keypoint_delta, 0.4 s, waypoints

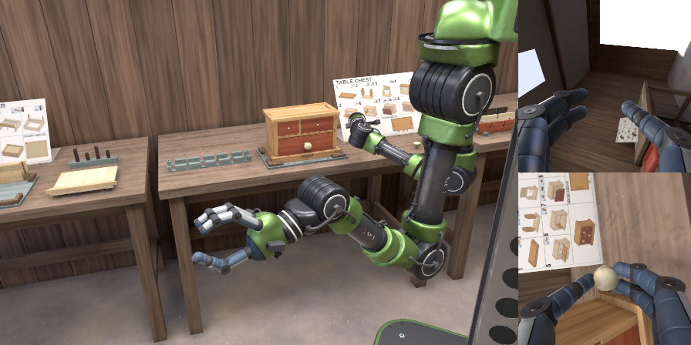R 381 568 1620, 21 53 82, 9 83 -56, 21, tips 0 -19 144, 12 19 146, -12 18 147. L -110 375 563, -86 -25 -44, -23 97 -11, 40, tips 0 29 145, 12 -28 147, -12 -28 147. Base. Camera 1489, -2 41 91, 100 5 0

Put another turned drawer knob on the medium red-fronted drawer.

R442516428434432519447412555t500510496i500491497m500491497 L500500500i500500500m500500500 B500500500
